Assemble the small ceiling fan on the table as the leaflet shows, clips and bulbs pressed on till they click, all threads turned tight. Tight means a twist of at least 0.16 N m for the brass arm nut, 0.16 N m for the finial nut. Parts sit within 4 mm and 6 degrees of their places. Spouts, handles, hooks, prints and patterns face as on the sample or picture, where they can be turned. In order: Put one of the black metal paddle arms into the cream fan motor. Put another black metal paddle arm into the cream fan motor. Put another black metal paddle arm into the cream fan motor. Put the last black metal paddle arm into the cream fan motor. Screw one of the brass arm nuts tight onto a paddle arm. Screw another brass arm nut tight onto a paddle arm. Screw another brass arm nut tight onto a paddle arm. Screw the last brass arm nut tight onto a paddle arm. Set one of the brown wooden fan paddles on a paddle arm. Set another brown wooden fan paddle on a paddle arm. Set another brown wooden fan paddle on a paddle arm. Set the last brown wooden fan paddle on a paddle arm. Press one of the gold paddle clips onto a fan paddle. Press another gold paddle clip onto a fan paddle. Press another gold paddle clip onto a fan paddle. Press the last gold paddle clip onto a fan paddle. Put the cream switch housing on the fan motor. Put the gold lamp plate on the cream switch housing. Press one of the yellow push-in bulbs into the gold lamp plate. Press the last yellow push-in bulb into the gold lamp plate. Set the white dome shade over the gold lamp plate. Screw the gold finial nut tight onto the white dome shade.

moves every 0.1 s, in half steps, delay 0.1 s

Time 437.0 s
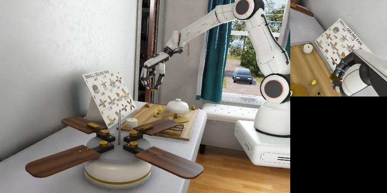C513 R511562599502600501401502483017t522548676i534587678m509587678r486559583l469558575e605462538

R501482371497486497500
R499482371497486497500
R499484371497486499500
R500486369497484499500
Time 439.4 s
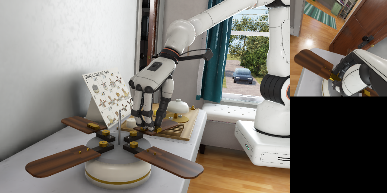C513 R507559433501600503431503428017t522548676i534587678m509587678r486559583l469558575e615453496

R499522449494494502500
R499518475
R500510494496500501500
hold
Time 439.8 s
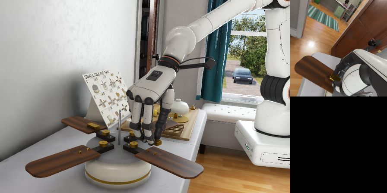C513 R507564422500600502434502425017t522548676i534587678m509587678r486559583l469558575e609455491

R501498502
hold
hold
R501500502
R498510501498498501500
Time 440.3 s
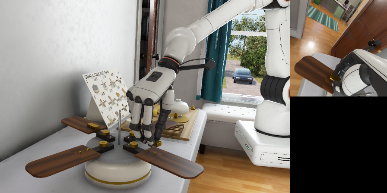C513 R507564422500600502434501425017t522548676i534587678m509587678r486559583l469558575e609455491

R496520500496496501500
R496524501
R499522503
R501518502
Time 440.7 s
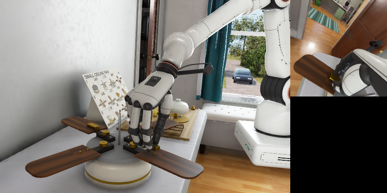C513 R506568422499600500435500424017t522548676i534587678m509587678r486559583l469558575e606456490

R503512501
R503506501t501503500m500497499
hold
hold
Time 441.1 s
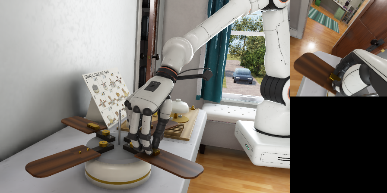C513 R506570422499600500435499424017t522548676i534587678m509587678r486559583l469558575e605456490

hold
Rt500502499m500499499
Rt500501500i500499500m500499500
Rt500499500i500501500m500501500
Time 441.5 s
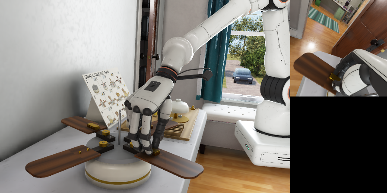C513 R506570422499600500435499424018t522548676i534587678m509586677r486559583l469558575e605456490

Rt500499500i500502500m500502500
Rt500498500i500503500m500502500
Rt500497500i500503500m500503500
Ri500503500
Rt500497500
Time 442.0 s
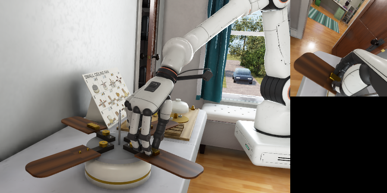C513 R506571422499600500435499424022t522546676i534589678m509589677r486559583l469558575e605456490

hold
Rt500498500
hold
Rt501499500
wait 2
R501496502i500499500
R501486502
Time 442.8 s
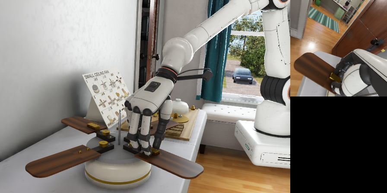C513 R506571422499600500435499424027t523543676i534591678m509590677r486559583l469558575e605456490

R501478502t499500500r500499502l500499502
R503476503r500497504
R503480501m500501500r500497505l500499502
R494484490495500504500t499499500i500501500r500498505l501500502
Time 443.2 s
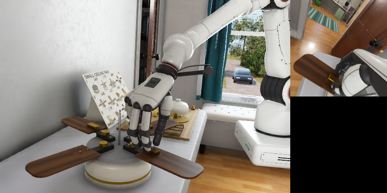C513 R506567422499600500435499424027t522543676i534590678m509590677r486558585l469557577e606455490

R487488479491500506500l501500502
R487498479490500506500r500500503l501500502
R489506483491500506500r500500503l500500502
R495512493495500504500l500500502
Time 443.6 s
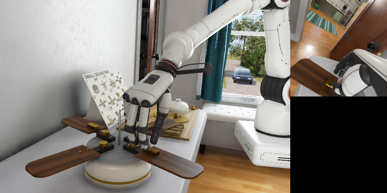C513 R503565418496600495435493424028t521542676i534591678m509591677r486556590l469557579e606456490

R499512498r500501502l500500502
R501516502r500501502l500500502
R501526502l500500502
R501534502t499500501
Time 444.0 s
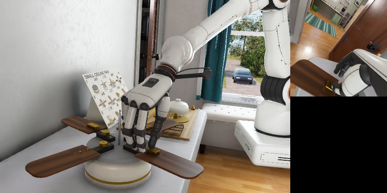C513 R502567417494600493435491424029t522541676i534591678m509591677r486557593l469557582e604456489

R503540501l501499501
R503542501l501499501
Rl501499501
Rt497497502
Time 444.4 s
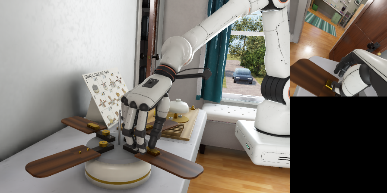C513 R503568417495600494435492425026t523544676i534591678m509591677r486557594l469556583e604456489

Rt497497502
R501540497t497497502l500500501
R502530499
R503518501t497497501
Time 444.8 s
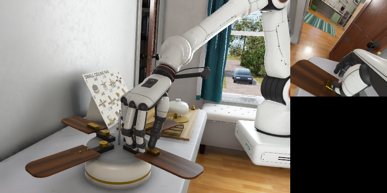C513 R502567417496600493434492425027t522543676i534591678m509591677r486557594l470556584e603457489

R503498501t497496501
R502480499
R501470502t496495501
R501472504t500500499
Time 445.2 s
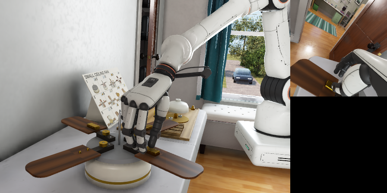C513 R502566417495600494435492424029t520541677i534591678m509591677r486557594l469556585e605456490

R501484504t502502499
R501494502
hold
hold
